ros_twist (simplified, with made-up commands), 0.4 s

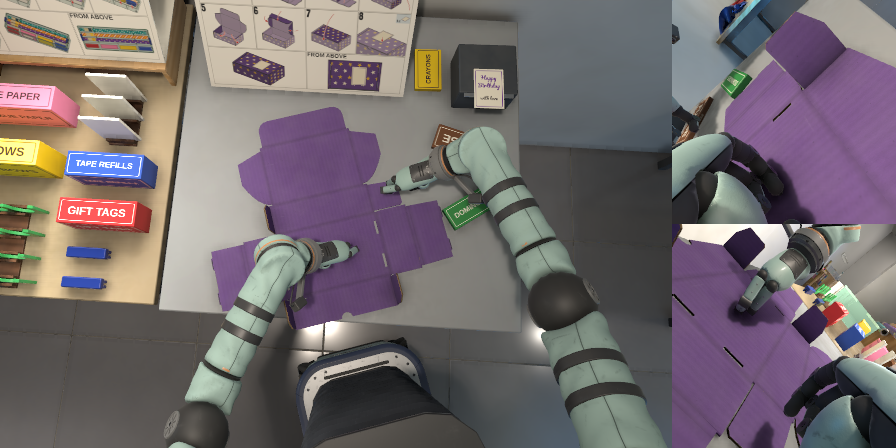R 560 -168 811, 4 15 -99, 6 99 15, 18, tips 14 18 90, 14 61 92, 5 36 62. L 460 -8 777, 1 0 -100, -14 99 0, 13, tips 13 -21 88, 15 -56 88, 5 -37 61. Base. Camera 350 17 1745, 18 -4 -98, -24 -97 0

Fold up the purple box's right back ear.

right_twist: {linear: {x: -0.013, y: 0.004, z: -0.050}, angular: {x: -0.16, y: -0.21, z: -0.52}}
right_gripper: {position: 0.018}
right_thumb: {thumb_x: 0.000, thumb_y: 0.000, thumb_z: 0.000}
right_index: {index_x: 0.000, index_y: 0.000, index_z: 0.000}
right_middle: {middle_x: 0.000, middle_y: 0.000, middle_z: 0.000}
left_twist: {linear: {x: 0.000, y: 0.000, z: 0.000}, angular: {x: 0.00, y: 0.00, z: 0.00}}
left_gripper: {position: 0.016}
left_thumb: {thumb_x: 0.000, thumb_y: 0.000, thumb_z: 0.000}
left_index: {index_x: 0.000, index_y: 0.000, index_z: 0.000}
left_middle: {middle_x: 0.000, middle_y: 0.000, middle_z: 0.000}
cmd_vel: {linear: {x: 0.000, y: 0.000}, angular: {z: 0.000}}
